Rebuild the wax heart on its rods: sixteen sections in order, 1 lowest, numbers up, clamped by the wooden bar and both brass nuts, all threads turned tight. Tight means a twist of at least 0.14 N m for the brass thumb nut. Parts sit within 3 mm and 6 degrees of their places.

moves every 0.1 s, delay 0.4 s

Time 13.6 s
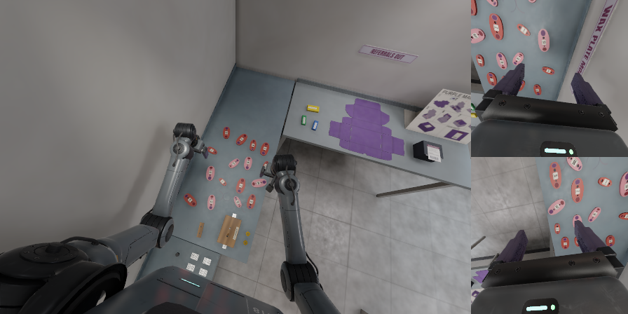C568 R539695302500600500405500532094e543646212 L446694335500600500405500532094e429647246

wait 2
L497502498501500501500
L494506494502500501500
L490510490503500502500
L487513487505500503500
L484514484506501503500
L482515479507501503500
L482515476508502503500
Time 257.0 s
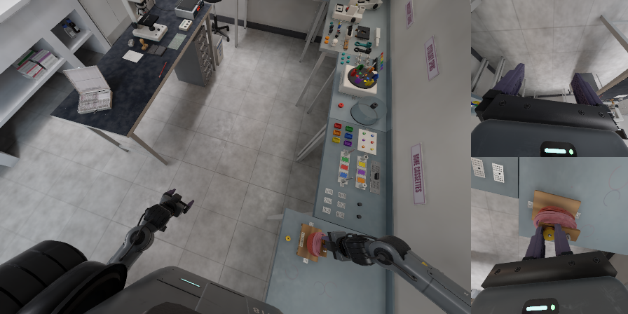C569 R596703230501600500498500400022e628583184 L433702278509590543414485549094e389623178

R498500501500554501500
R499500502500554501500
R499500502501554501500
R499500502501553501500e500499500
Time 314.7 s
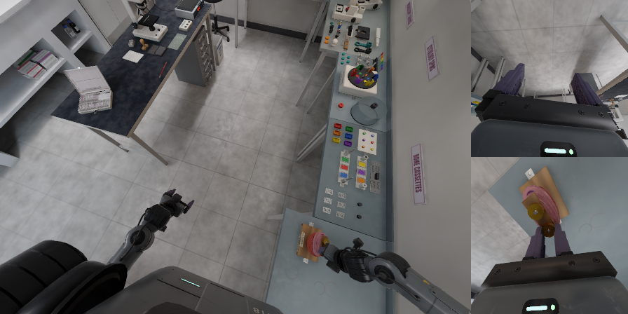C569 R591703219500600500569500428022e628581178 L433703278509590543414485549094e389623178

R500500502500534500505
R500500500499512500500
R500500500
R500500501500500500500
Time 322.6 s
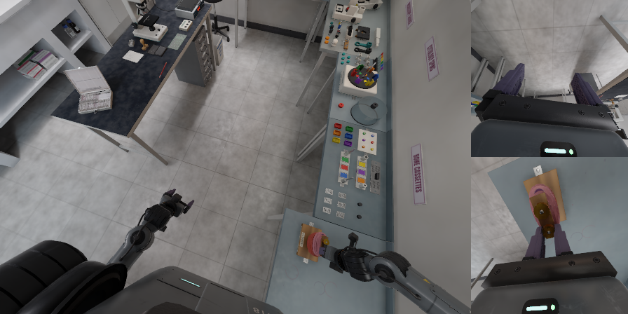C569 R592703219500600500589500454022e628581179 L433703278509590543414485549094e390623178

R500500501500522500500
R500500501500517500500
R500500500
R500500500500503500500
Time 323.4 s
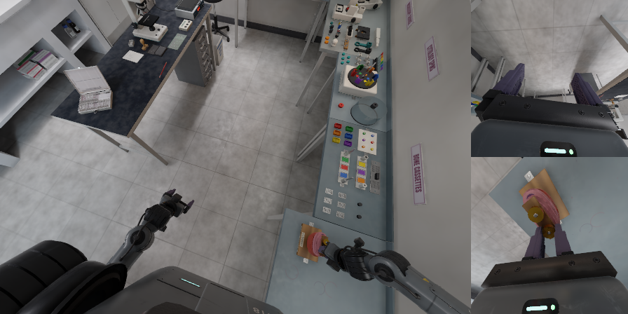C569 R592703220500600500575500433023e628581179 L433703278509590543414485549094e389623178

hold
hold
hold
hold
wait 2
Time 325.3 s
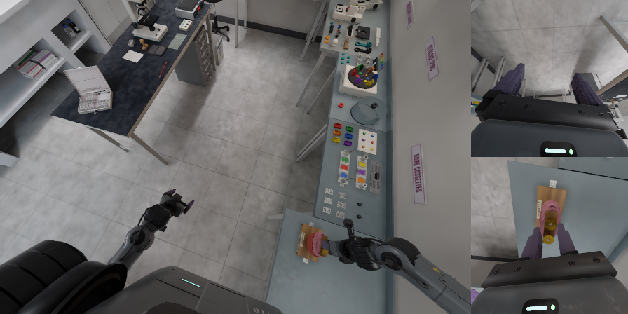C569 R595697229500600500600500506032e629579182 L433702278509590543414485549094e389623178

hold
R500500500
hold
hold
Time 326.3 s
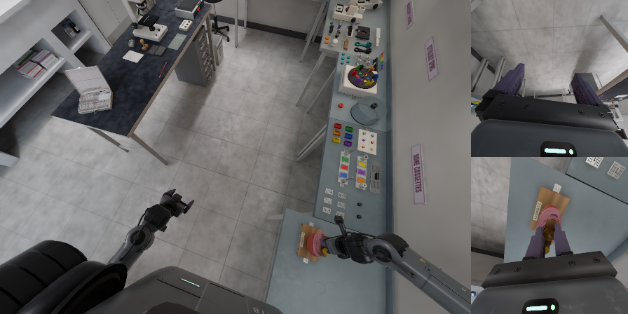C569 R595703230500600499598500521022e628583186 L433703278509590543414485549094e390623178

R500500500500503500500
hold
R500500500500502500510
R500500500500501500506
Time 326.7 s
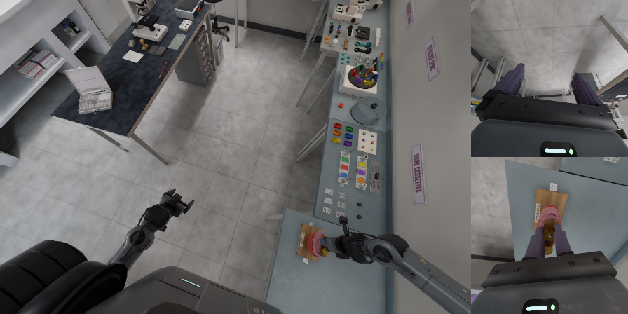C569 R595703230500600499600500502023e628583186 L433703278509590543414485549094e390623178

hold
hold
hold
hold
hold
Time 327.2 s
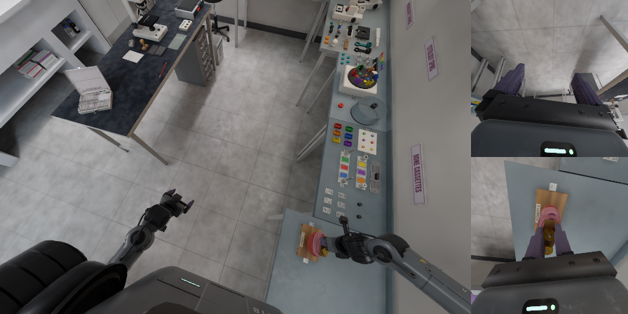C569 R595703230500600499600500502024e628583186 L433703278509590543414485549094e389623178

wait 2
R500488500
R498475501
R491463503
R481456506
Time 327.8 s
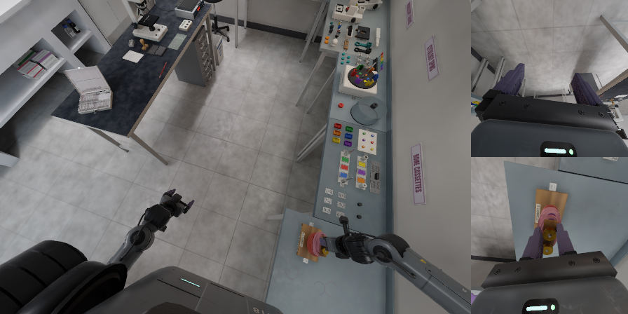C569 R595703230500600499600500501029e628583186 L433703278509590543414485549094e389623178

R472458510
R467466512
R472475510e501500524
R481484506e501498519
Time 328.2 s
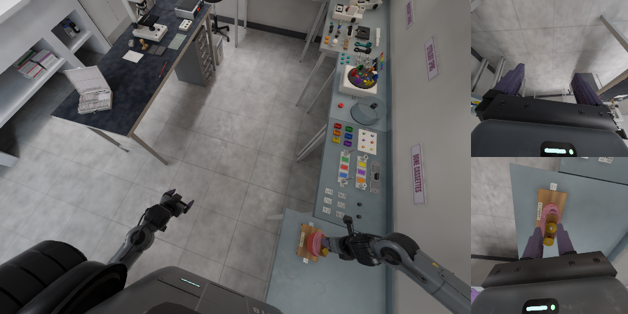C569 R595696230500600499600500501029e628579183 L433703278509590543414485549094e389623178

R491492503
hold
hold
R500500500
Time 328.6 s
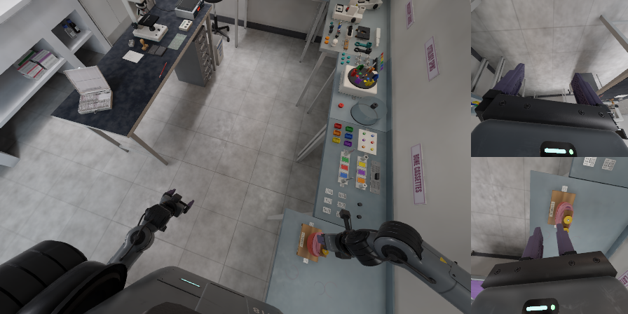C569 R581678235500600500600500501029e629578189 L433703278509590543414485549094e390623178

hold
hold
hold
hold
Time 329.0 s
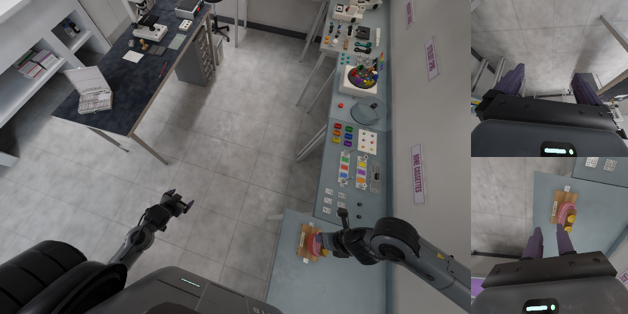C569 R579676236500600499600500501029e629578192 L433703278509590543414485549094e390623178

hold
hold
hold
hold
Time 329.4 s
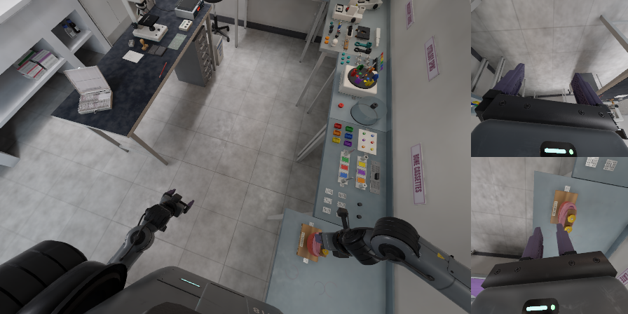C569 R579676236500600499600500501029e629578192 L433703278509590543414485549094e389623178

hold
hold
hold
hold
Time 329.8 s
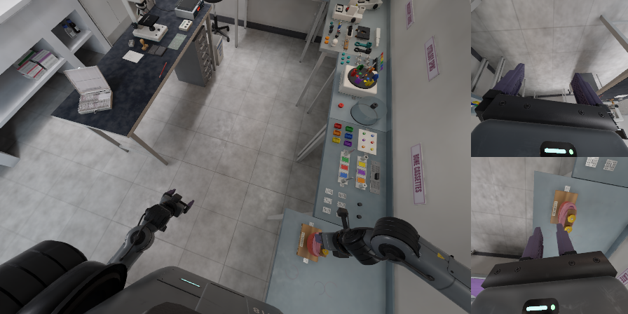C569 R579676236500600499600500501029e629578192 L433703278509590543414485549094e389623178

done
